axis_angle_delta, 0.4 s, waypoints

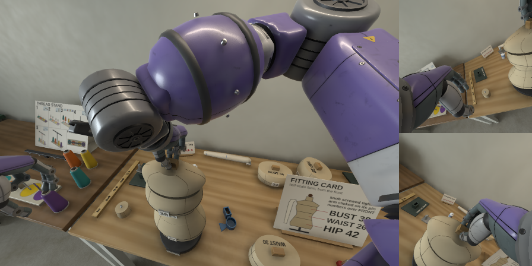R 408 -62 382, 2 -2 -100, 81 -59 3, 12, tips 14 34 124, 23 61 125, 6 61 125, -10 43 56. L 431 220 362, -1 0 -100, -94 34 1, 40, tips 15 -19 124, 23 -74 125, 7 -75 126, -10 -40 66. Base. Camera 144 -33 646, 76 -31 -57, -38 -93 0

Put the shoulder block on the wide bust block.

right position: 0.0 0.0 -1.0; gripper: 0.0; thumb: 0.2 2.8 -1.2; index: -0.2 -1.5 -0.6; middle: 0.0 -1.5 -0.7; ring: 0.0 0.0 0.0
left position: 0.0 0.0 0.0; gripper: 4.0; thumb: 0.0 0.0 -0.1; index: 0.0 0.0 0.0; ring: 0.0 -0.1 -0.1
base: 0.0 0.0 0.0
